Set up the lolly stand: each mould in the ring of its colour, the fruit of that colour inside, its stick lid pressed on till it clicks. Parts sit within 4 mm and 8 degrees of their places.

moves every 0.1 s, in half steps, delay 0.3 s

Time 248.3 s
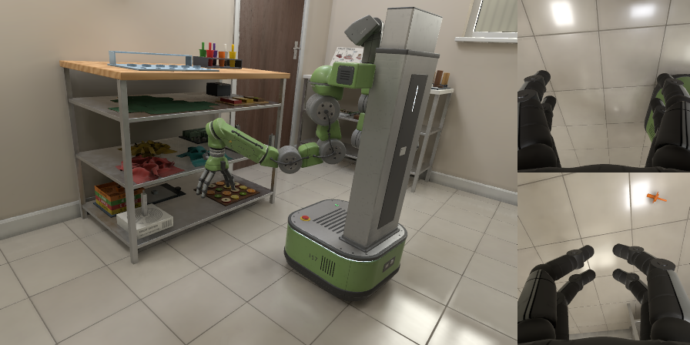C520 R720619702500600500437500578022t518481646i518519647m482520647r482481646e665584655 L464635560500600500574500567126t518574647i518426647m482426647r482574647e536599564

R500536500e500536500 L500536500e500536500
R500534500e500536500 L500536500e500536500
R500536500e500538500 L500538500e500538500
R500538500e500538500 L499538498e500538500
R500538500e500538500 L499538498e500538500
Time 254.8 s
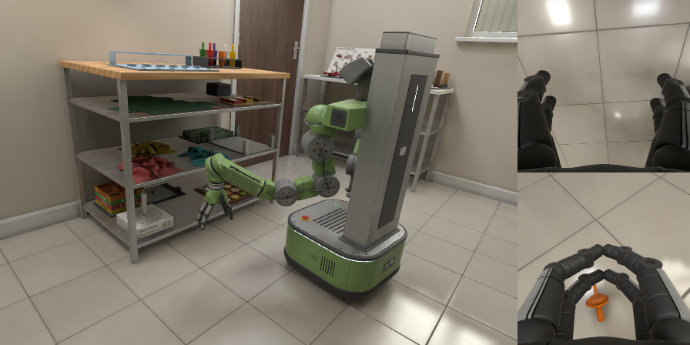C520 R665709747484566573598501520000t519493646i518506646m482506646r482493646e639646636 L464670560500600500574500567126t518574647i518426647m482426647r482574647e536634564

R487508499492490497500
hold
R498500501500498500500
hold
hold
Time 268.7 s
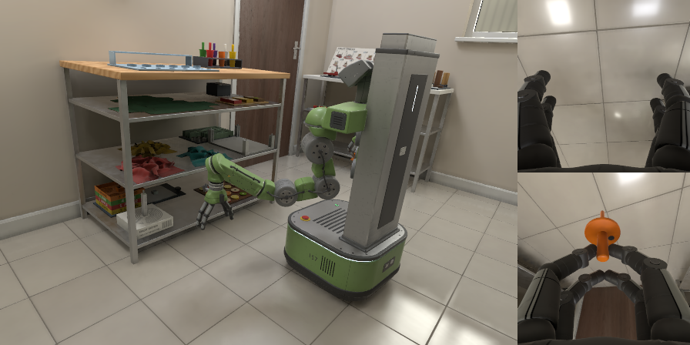C520 R662640758483590540412505453010t519486647i518512647m482507644r482494645e650615667 L464670560500600500574500567126t518574647i518426647m482426647r482574647e536634564

hold
R499496498 L502498499
R499492498e501500502 L502494499e500494500
R502484499e501492502 L499486498e500486500
R502476499e501480502 L499478498e500478500
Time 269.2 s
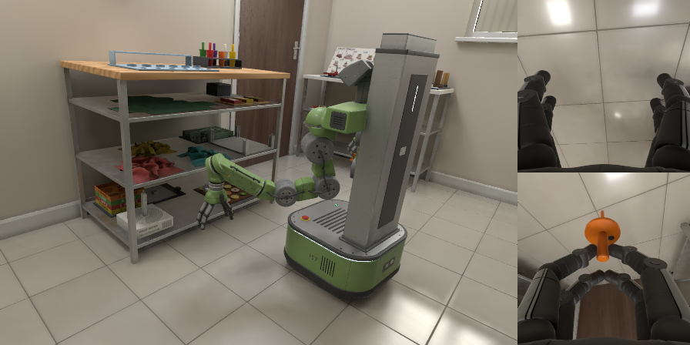C520 R662640757479590539412500453010t519486647i518512647m482507644r482494645e650616667 L464670560500600500574500567126t518574647i518426647m482426647r482574647e536634564

R500470500e500472500 L500470500e500472500
R500466500e500468500 L500466500e500468500
R500458500e501462502 L500458500e500462500
R502450499e501456502 L500452500e500454500
R500450500e500454500 L500452500e500452500
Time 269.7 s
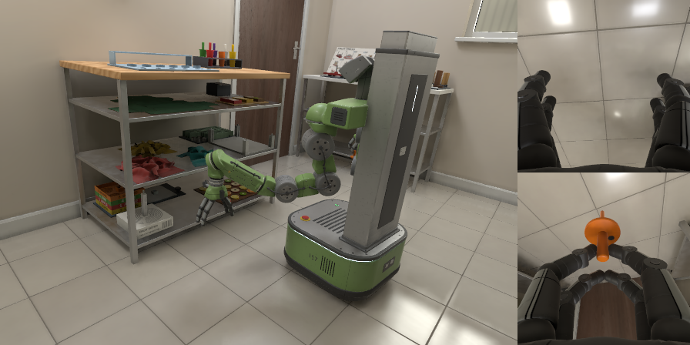C520 R662634756479590539412500453010t519486647i518512647m482507644r482494645e650612667 L464665560500600500574500567126t518574647i518426647m482426647r482574647e536630564

R499454498e500454500 L502454499e500454500
R499454498e500456500 L502454499e500456500
R502456499t500507497i500487494r500504498e500458500 L499456498e500458500
R502458499e500458500 L499458498e500458500
R499458498e499458498 L500460500e500458500
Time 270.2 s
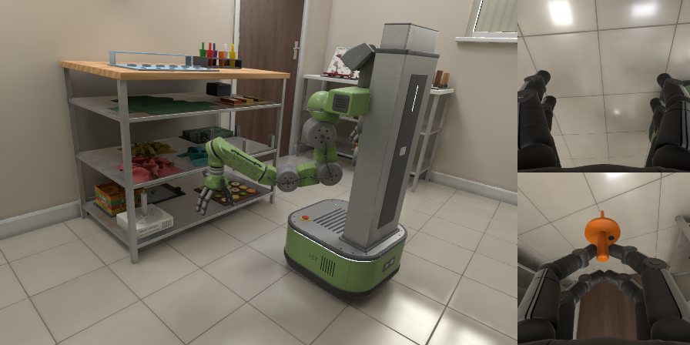C520 R662621756479590539412500453010t519486647i518512647m482507644r482494645e650598667 L464651560500600500574500567126t518574647i518426647m482426647r482574647e536615564

R499456498e500458500 L502458499e500458500
R500458500e500460500 L502460499e500460500
R502458499e500458500 L500458500e500458500
R502454499e500456500 L500454500e498456501
R500456500e500458500 L499456498e500458500
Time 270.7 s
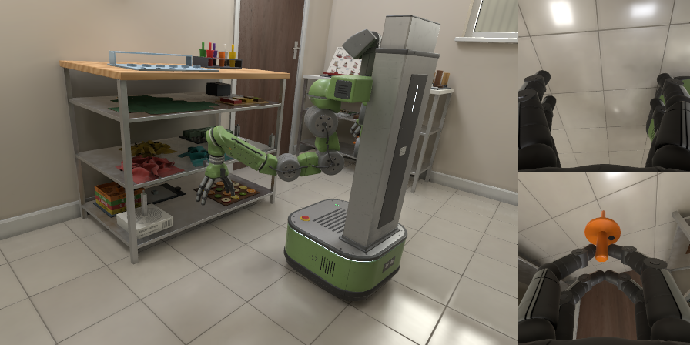C520 R662610756479590539412500453010t519485647i518511647m482507644r482494644e650589667 L464641560500600500574500567126t518574647i518426647m482426647r482574647e536606564

R499458498e500460500 L499460498e500460500
R499460498e499460498 L500462500e500462500
R502460499e500460500 L500460500e500462500
R502460499e500462500 L502460499e500460500
R500458500e500462500 L502460499e500460500
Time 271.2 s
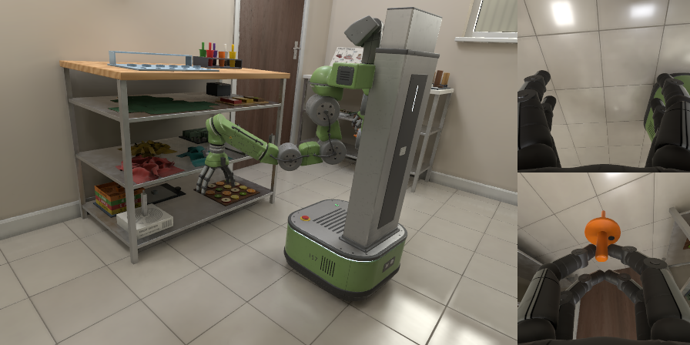C520 R662599756479590539412500453010t519485647i518511647m482507644r482494644e650577667 L464629560500600500574500567126t518574647i518426647m482426647r482574647e536595564

R499458498e500460500 L502460499e500460500
R499460498e500460500 L499460498e500460500
R502460499e500460500 L499460498e500460500
R502460499e500462500 L500460500e500462500
R501460497i500489495e500462500 L500462500e500464500
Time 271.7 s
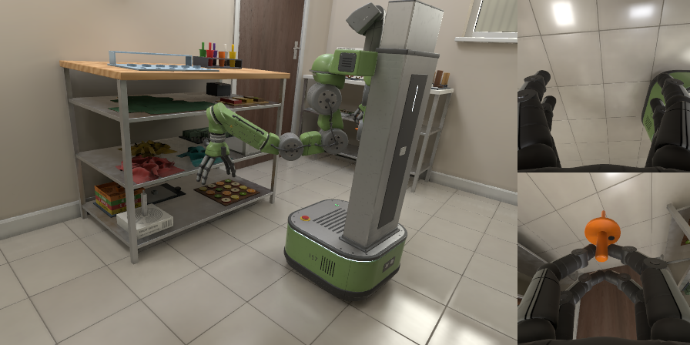C520 R662587757479590539412500453010t519485647i518511647m482507644r482494644e650565667 L464618560500600500574500567126t518574647i518426647m482426647r482574647e536582564

R499462498e500464500 L500462500e500464500
R500462500e500464500 L501462497e500462500
R500462500e500462500 L501464497e500464500
R501462497e500464500 L502464499e500464500
R501464497e500466500 L500464500e500466500
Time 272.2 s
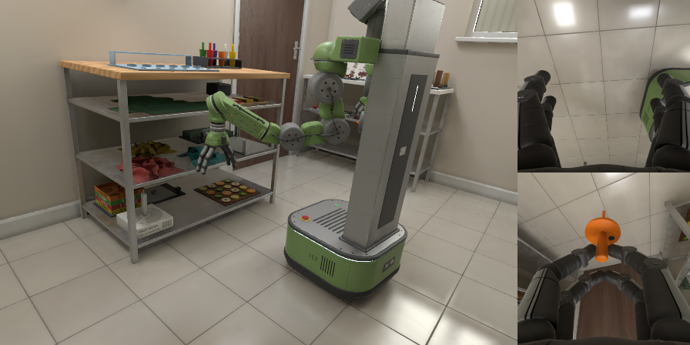C520 R662577757479590539412500453010t519486647i518511647m482507644r482494644e650554667 L464607560500600500574500567126t518574647i518426647m482426647r482574647e536572564

R502464499e500466500 L500466500e500466500
R500462500e500464500 L499464498e500464500
R500462500e500464500 L501462497e500464500
R499464498e500464500 L502462499e500464500
R501462497e500464500 L500464500e500464500
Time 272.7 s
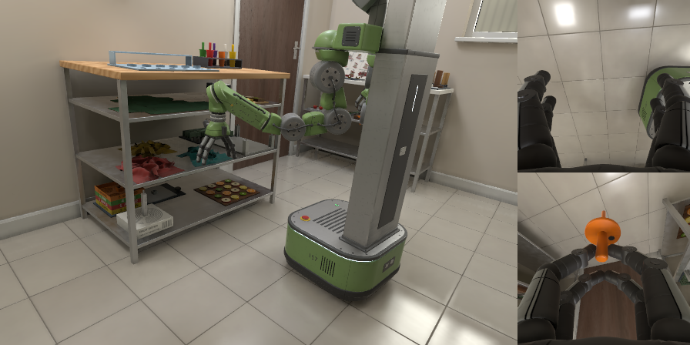C520 R662568757479590539412500453010t519486647i518511647m482507644r482494644e650545667 L464598560500600500574500567126t518574647i518426647m482426647r482574647e536562564

R501462497e500464500 L499464498e500464500
R502464499e500466500 L499464498e500466500
R500466500e500466500 L502466499e500468500
R500466500e500468500 L502468499e500468500
R501466497e500468500 L502468499e500468500
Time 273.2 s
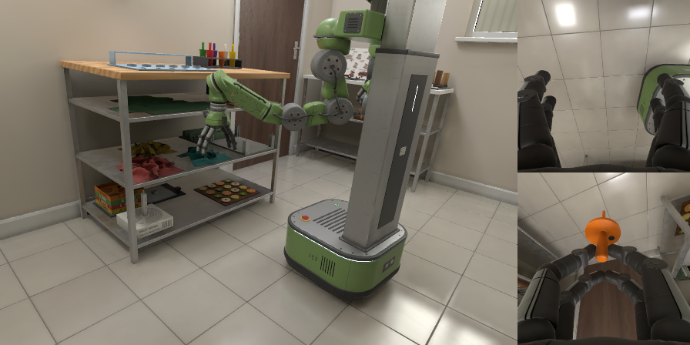C520 R662558757479590539412500453010t519486647i518511647m482507644r482494644e650535667 L464588560500600500574500567126t518574647i518426647m482426647r482574647e536553564

R501472497e499472498 L499472498e500470500
R501480497e500474496 L499480498e501476502
R500486500e498482496 L500488500e503486501
Le500496500
L502498499
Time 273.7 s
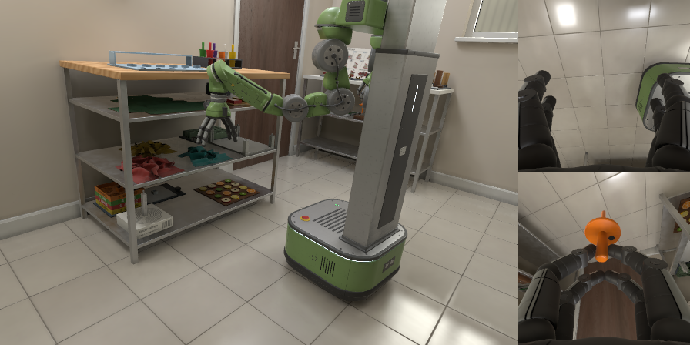C520 R662551756479590539412500453010t519486647i518511647m482507644r482494644e650527667 L464581560500600500574500567126t518574647i518426647m482426647r482574647e536545564

Re502500499 Le500498500
R501496497t500509496i500489496
hold
L499498498
R501494497e500496500 L499494498e500496500
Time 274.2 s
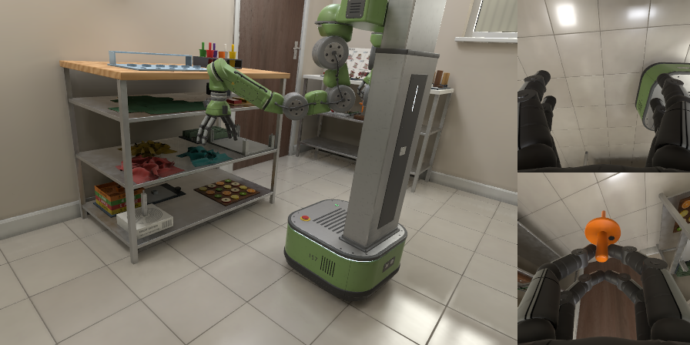C520 R662550757479590539412500453010t519486647i518511647m482507644r482494644e650526667 L464580560500600500574500567126t518574647i518426647m482426647r482574647e536544564

R502488499e500490500 L501488497e500490500
R502480499e500482500 L502482499e500482500
R499472498e500476500 L500474500e500476500
R499466498e501472502 L500466500e498470501
R500460500e501466502 L501460497e498464501
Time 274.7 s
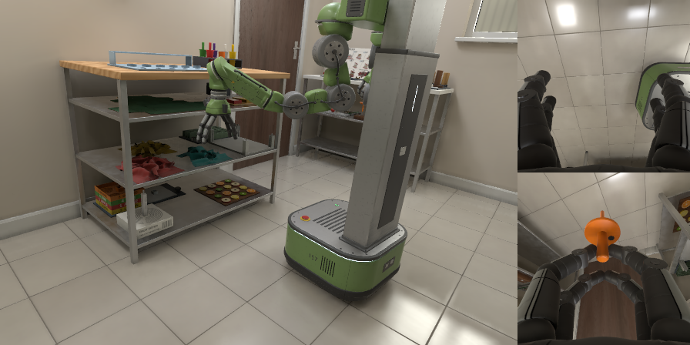C520 R662549757479590539412500453010t519486647i518512647m482507644r482494644e650525667 L464579560500600500574500567126t518574647i518426647m482426647r482574647e536543564

R502458499e501462502 L501458497e500460500
R501458497e500462500 L501460497e500460500
R501462497e500464500 L500464500e500464500
R499464498e500464500 L500464500e500464500
R500462500e500462500 L500462500e500464500
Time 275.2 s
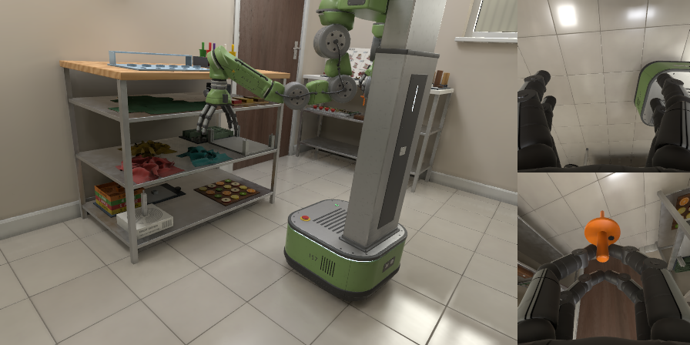C520 R662539757479590539412500453010t519486647i518512647m482507644r482494644e650517667 L464569560500600500574500567126t518574647i518426647m482426647r482574647e536534564

R502460499e500462500 L501462497e500462500
R501458497e500462500 L501460497e500460500
R501460497e500462500 L501462497e500462500
R499462498e500462500 L500462500e500464500
R499462498e500464500 L500462500e500464500
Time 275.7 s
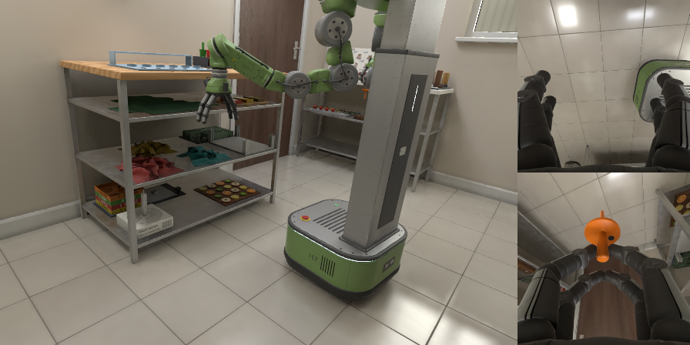C520 R662528757479590539412500453010t519486647i518512647m482507644r482494644e650505667 L464558560500600500574500567126t518574647i518426647m482426647r482574647e536522564

R501462497e500464500 L500462500e500464500
R502462499e500464500 L501462497e500464500
R502464499e500464500 L501464497e500464500
R501464497e500464500 L501464497e500464500
R501466497e499466498 L502466499e500466500
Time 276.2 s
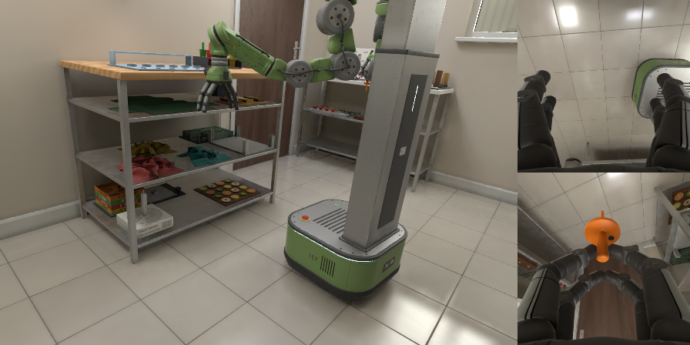C520 R662519757479590539412500453010t519486647i518512647m482507644r482494644e650497667 L464549560500600500574500567126t518574647i518426647m482426647r482574647e536514564

R499462498e500464500 L500464500e500464500
R500460500e501462502 L499462498e500462500
R502462499e500464500 L501464497e500464500
R501462497e500466500 L501464497e500466500
R501464497e500466500 L502464499e500466500
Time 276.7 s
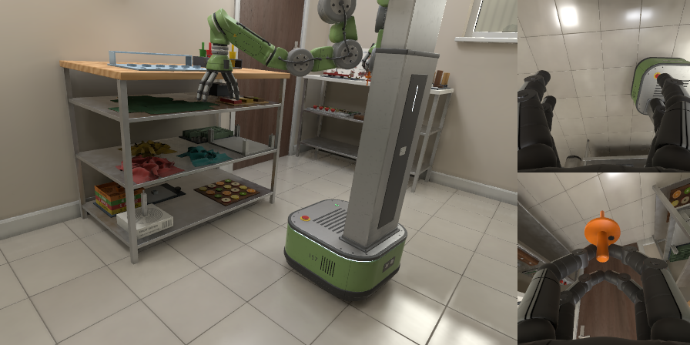C520 R662509757479590539412500453010t519486647i518512647m482507644r482494644e650487667 L464539560500600500574500567126t518574647i518426647m482426647r482574647e536505564

R501466497e500466500 L500466500e500466500
R501464497e500466500 L499466498e500466500
R499464498e500466500 L501466497e500466500
R500462500e500464500 L501464497e500466500
R502466499e500466500 L502466499e500468500
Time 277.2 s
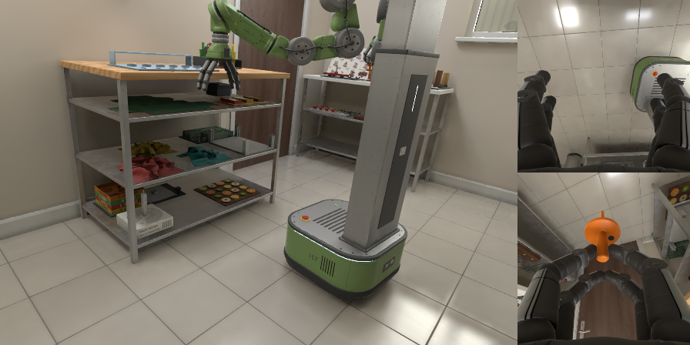C520 R662500756479590539412500453010t519486647i518512647m482507644r482494644e650478667 L464530560500600500574500567126t518574647i518426647m482426647r482574647e536495564

R501468497e500468500 L500468500e500468500
R501468497e500470500 L501466497e500468500
R501466497e500468500 L501466497e500468500
R501466497e500468500 L501466497e500468500
R501468497e500470500 L501470497e500470500
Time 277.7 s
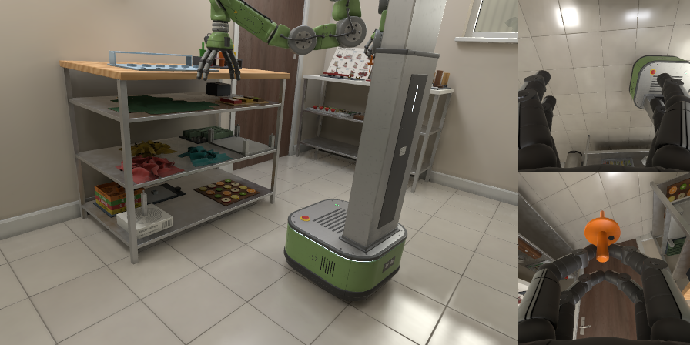C520 R662490757479590539412500453010t519486647i518512647m482507644r482494644e650467667 L464520560500600500574500567126t518574647i518426647m482426647r482574647e536484564

R502470499e500472500 L499472498e500472500
R500470500e500470500 L500472500e500470500
R499468498e500468500 L502468499e500468500
R501468497e500470500 L502468499e501468502
R501466497e500470500 L501468497e500470500
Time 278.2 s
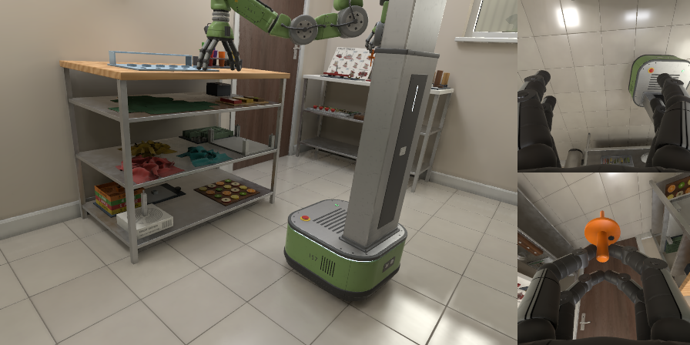C520 R662482757479590539412500453010t519486647i518512647m482507644r482494644e650460667 L464513560500600500574500567126t518574647i518426647m482426647r482574647e536478564

R501468497e500470500 L501470497e498470501
R501468497e500470500 L499470498e498470501
R501470497e500470500 L499470498e500472500
R502468499e500470500 L502468499e500470500
R501468497e500470500 L502468499e500470500
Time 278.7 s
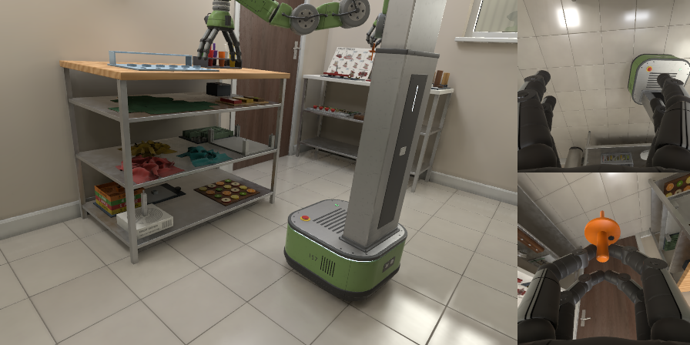C520 R662474757479590539412500453010t519486647i518512647m482507644r482494644e650452667 L464504560500600500574500567126t518574647i518426647m482426647r482574647e536469564

R501468497e500470500 L501470497e500470500
R501472497e499472498 L501474497e500472500
R499478498e499474498 L501478497e503476501
R499486498e498480496 L501486497e501484502
R502492499e499490498
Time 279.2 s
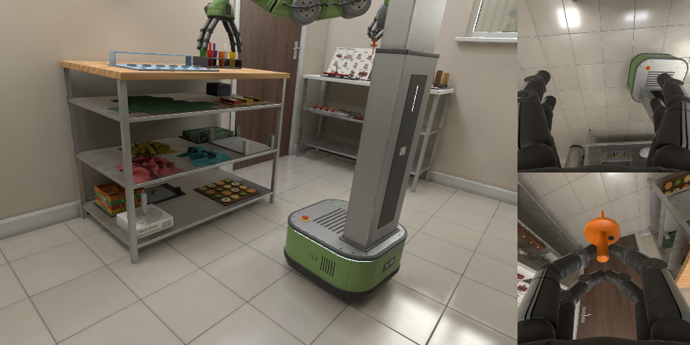C520 R662466757479590539412500453010t519486647i518512647m482507644r482494644e650444667 L464496560500600500574500567126t518574647i518426647m482426647r482574647e536461564

hold
R501498497 L500498500
hold
hold
Rt500508497i500488494
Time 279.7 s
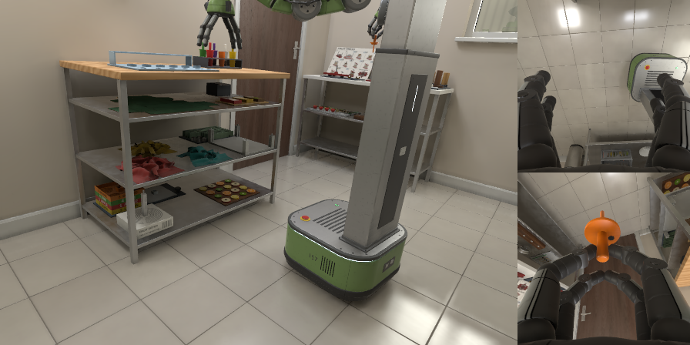C520 R662464757479590539412500453010t519486647i518512647m482507644r482494644e650440667 L464494560500600500574500567126t518574647i518426647m482426647r482574647e536458564

B504502503
B510506509
B519512517
B527517524
B534522530
B540526535
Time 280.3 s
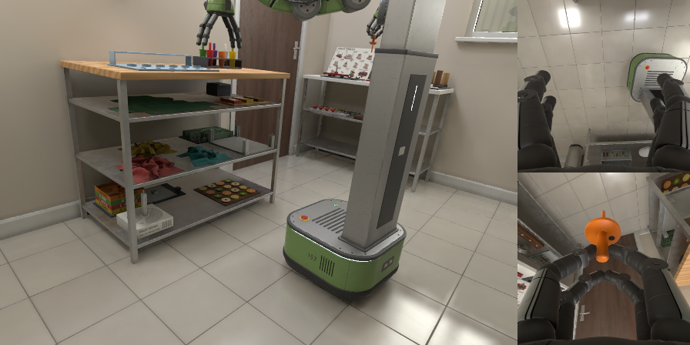C520 R659464758478590539412499452010t519486647i518512646m482507644r482494644e647440668 L463493559500600500573500568126t518574647i518426647m482426647r482574647e534458563

B546530540
B550533545
B553535548
B555537550
B557538551
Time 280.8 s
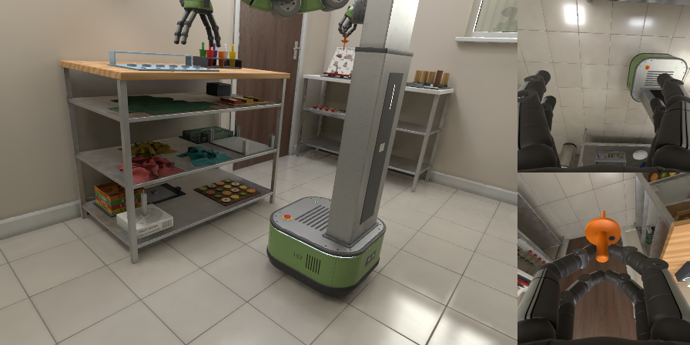C520 R609464768473590535420500440010t519486647i518512646m482507644r482494644e605440678 L442494545500600500563500577126t518574647i518426647m482426647r482574647e509458558

B557538551
B556537550
B553536548
L505498496 B550533545
B545530541
